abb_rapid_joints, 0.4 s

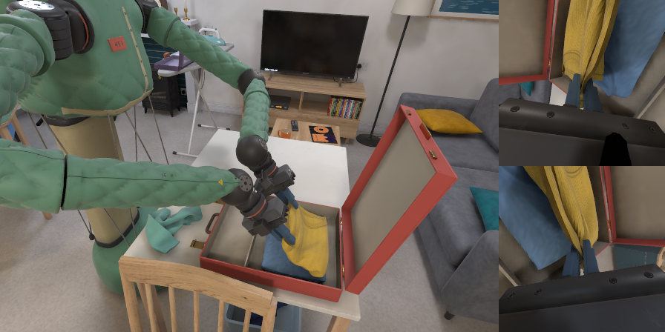R joints 78 66 -104 107 32 -41 -16, 822 -427 106, 69 3 -72, 72 -4 69, 7. L joints 65 0 -87 82 25 -81 -5, 817 -293 108, 64 -5 -77, -77 -3 -64, 7. Torso joints 756. Base. Camera 815 -924 668, -17 81 -57, 97 23 3
T_ROB_R: MoveAbsJ [78.0,66.0,-104.4,107.2,31.9,-41.2,-16.3], vmax, fine, tool0;
T_ROB_R: g_MoveTo 6.9;
T_ROB_L: MoveAbsJ [64.8,0.3,-86.6,81.7,25.0,-80.7,-4.9], vmax, fine, tool0;
T_ROB_L: g_MoveTo 7.4;
Set_torso [756.1];
Set_base [0.0,0.0,0.0];

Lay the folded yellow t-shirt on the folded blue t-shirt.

T_ROB_R: MoveAbsJ [74.7,67.2,-103.8,108.8,26.8,-40.9,-12.7], vmax, fine, tool0;
T_ROB_R: g_MoveTo 4.3;
T_ROB_L: MoveAbsJ [62.9,0.6,-88.8,83.6,20.2,-81.4,-1.5], vmax, fine, tool0;
T_ROB_L: g_MoveTo 5.1;
